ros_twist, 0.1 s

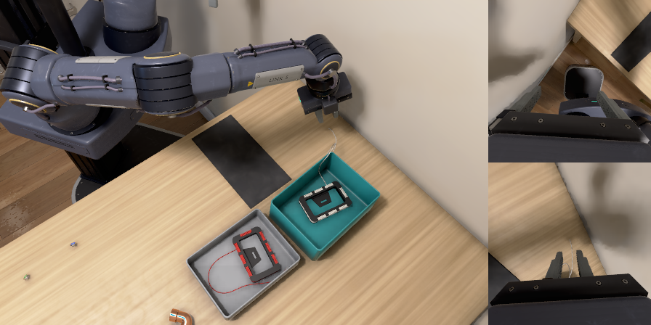R 645 34 87, 21 17 -96, 81 51 27, 26. L 318 197 255, 0 0 -100, 0 -100 0, 110. Camera 636 -587 867, -16 47 -87, 95 32 0

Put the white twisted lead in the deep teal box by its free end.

right_twist: {linear: {x: 0.051, y: 0.023, z: -0.147}, angular: {x: -0.16, y: -0.14, z: 0.00}}
right_gripper: {position: 0.019}
left_twist: {linear: {x: 0.000, y: 0.000, z: 0.000}, angular: {x: 0.00, y: 0.00, z: 0.00}}
left_gripper: {position: 0.110}
